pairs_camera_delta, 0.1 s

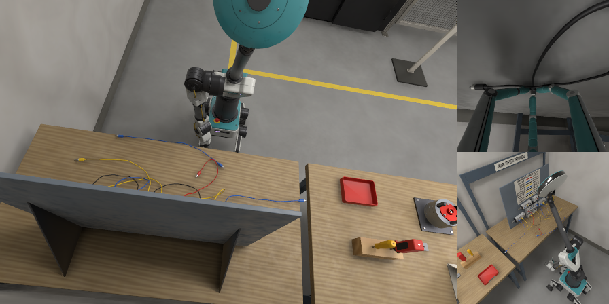R -349 245 2019, -79 41 45, -4 71 -71, 17, tips 0 -14 199, 12 9 199, -13 8 199. Base. Camera 1964, 13 -44 -89

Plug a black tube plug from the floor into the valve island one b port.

position x=-5 y=+4 z=+3 rotation rx=-0.3 ry=+0.4 rz=-0.5 grip=+8 thumb thumb_x=+0 thumb_y=-7 thumb_z=+3 index index_x=+8 index_y=-3 index_z=+2 middle middle_x=+0 middle_y=+0 middle_z=+0 | base forward=+0 left=+0 turn_left=+0.0
